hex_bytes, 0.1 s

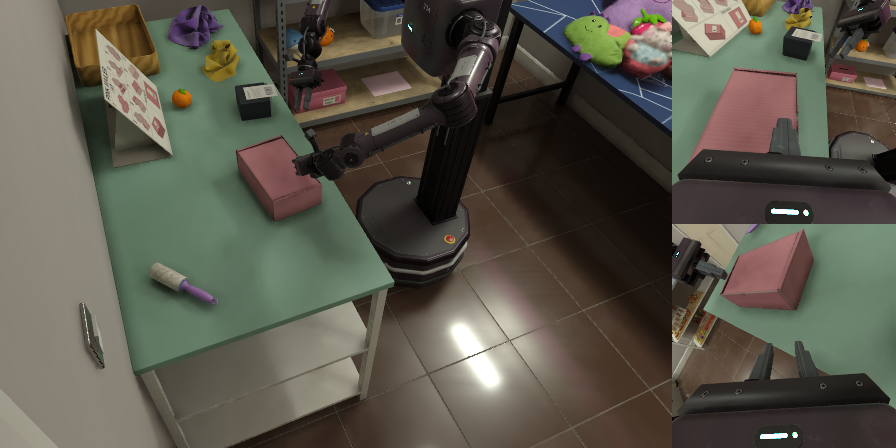R -72 1125 1536, -11 63 -77, -75 46 48, 30. L -62 1102 1235, -43 56 71, 86 0 51, 0. Base. Camera 2015, 3 75 66, 100 -4 0

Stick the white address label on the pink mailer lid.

82389177486B93D996B93804803802800800800FF8800800800
